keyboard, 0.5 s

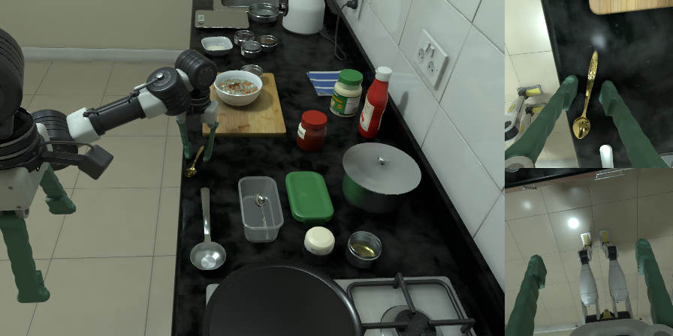R -235 462 351, 0 100 0, 8 0 -100, 124. L -100 750 892, 0 100 0, 98 0 -19, 32. Camera 765, 4 66 75, 100 -6 0

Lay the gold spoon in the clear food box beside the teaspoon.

L> d1 f2 w1 x26
